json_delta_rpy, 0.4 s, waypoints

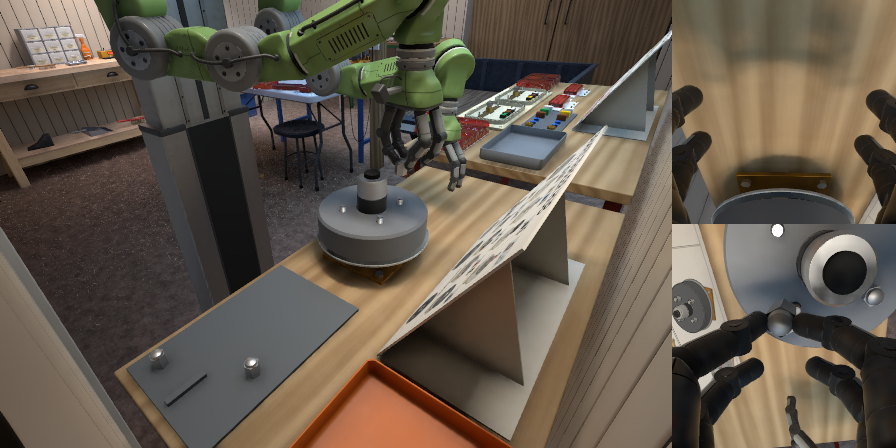R 535 18 205, -1 -1 -100, -99 15 1, 14, tips 19 -17 147, 18 13 144, -18 23 146, -18 -23 146. L 490 221 76, -1 -17 -99, 100 -4 -1, 110, tips 19 63 147, 18 -63 146, -18 -63 147, -18 62 147. Base. Camera 828 -533 450, -55 65 -53, 78 63 -5

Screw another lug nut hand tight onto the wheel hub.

{"right": {"position": {"x": -12.2, "y": 33.3, "z": -49.4}, "rotation": {"roll": 0.4, "pitch": -0.6, "yaw": 7.8}, "grip": 0.00, "thumb": {"thumb_x": -0.1, "thumb_y": 8.3, "thumb_z": -2.8}, "index": {"index_x": 0.0, "index_y": -9.3, "index_z": -3.6}, "middle": {"middle_x": 0.0, "middle_y": 0.3, "middle_z": 0.1}, "ring": {"ring_x": 0.0, "ring_y": -0.3, "ring_z": 0.1}}, "left": {"position": {"x": -0.5, "y": 0.3, "z": 0.2}, "rotation": {"roll": -0.1, "pitch": -0.1, "yaw": 0.0}, "index": {"index_x": 0.0, "index_y": -0.3, "index_z": -0.1}, "middle": {"middle_x": 0.0, "middle_y": -0.4, "middle_z": -0.1}, "ring": {"ring_x": 0.0, "ring_y": -0.4, "ring_z": -0.1}}, "base": {"forward": -0.1, "left": 0.0, "turn_left": 0.0}}
